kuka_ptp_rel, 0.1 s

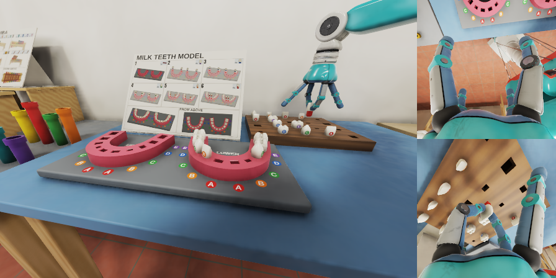R joints 50 98 -49 89 101 -85 -137, 411 -577 891, 0 0 -100, -80 60 0, 9, tips 0 -11 122, 87 0 116, 0 11 122, -88 0 115. L joints 118 48 -73 98 -59 98 -11, 391 90 1091, 0 0 -100, 0 -100 0, 126, tips 0 73 123, 73 0 123, 0 -73 123, -73 0 123. Torso joints 348. Base. Head -29 23. Camera 159 -44 974, 81 -44 -39, -48 -88 0

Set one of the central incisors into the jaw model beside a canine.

R: PTP_REL {A1 0.43, A2 0.71, A3 0.79, A4 4.59, A5 0.29, A6 -0.36, A7 4.06}
R: GRIP(0.0)
